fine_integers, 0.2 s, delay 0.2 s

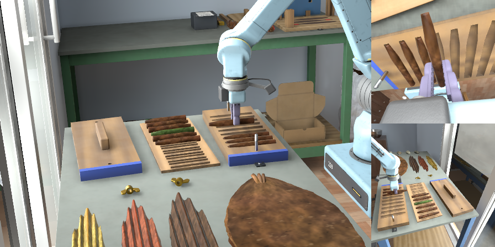R 463 -25 70, 1 0 -100, 1 -100 0, 15. Camera 813 1495 627, -13 -93 -34, -99 16 -5
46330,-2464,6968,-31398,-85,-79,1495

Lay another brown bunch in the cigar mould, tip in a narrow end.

42895,-2925,7235,-31470,-20,18,1175
